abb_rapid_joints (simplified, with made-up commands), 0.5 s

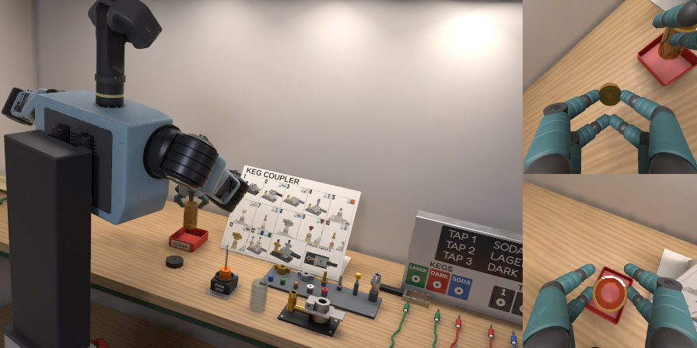R joints 57 -10 -78 56 -146 49 -60, 557 195 1017, 48 42 -77, 66 -75 0, 37, tips 19 -27 131, 19 27 131, -19 29 131, -19 -29 131. L joints 49 79 -80 125 29 -58 133, 462 329 1025, 56 12 -82, -29 -90 -33, 23, tips 19 19 130, 19 -19 130, -19 -6 126, -19 5 126. Torso joints 882. Base. Camera -719 -968 1730, 78 54 -33, 60 -79 11
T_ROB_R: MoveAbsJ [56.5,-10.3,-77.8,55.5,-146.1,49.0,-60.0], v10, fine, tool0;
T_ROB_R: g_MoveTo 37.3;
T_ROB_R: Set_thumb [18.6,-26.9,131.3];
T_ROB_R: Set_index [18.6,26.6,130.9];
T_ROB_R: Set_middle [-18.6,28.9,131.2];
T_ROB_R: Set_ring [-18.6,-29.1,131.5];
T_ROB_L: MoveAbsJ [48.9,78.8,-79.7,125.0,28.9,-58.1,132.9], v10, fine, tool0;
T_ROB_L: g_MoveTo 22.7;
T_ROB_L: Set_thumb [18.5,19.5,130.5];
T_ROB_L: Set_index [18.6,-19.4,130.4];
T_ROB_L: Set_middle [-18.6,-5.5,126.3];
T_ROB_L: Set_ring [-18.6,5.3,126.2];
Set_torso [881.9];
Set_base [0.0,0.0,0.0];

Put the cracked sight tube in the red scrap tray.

T_ROB_R: MoveAbsJ [54.3,-16.2,-83.5,39.8,-144.0,37.2,-61.5], v150, fine, tool0;
T_ROB_R: g_MoveTo 37.2;
T_ROB_R: Set_thumb [18.6,-27.1,131.3];
T_ROB_R: Set_index [18.6,27.3,131.6];
T_ROB_R: Set_middle [-18.6,10.0,126.2];
T_ROB_R: Set_ring [-18.6,-10.1,126.5];
T_ROB_L: MoveAbsJ [48.9,78.8,-79.7,125.1,28.9,-58.2,132.9], v10, fine, tool0;
T_ROB_L: g_MoveTo 7.2;
T_ROB_L: Set_thumb [18.5,1.4,123.5];
T_ROB_L: Set_index [18.6,10.5,115.4];
T_ROB_L: Set_middle [-18.6,6.7,119.1];
T_ROB_L: Set_ring [-18.6,-7.6,118.4];
Set_base [-0.2,0.0,0.0];
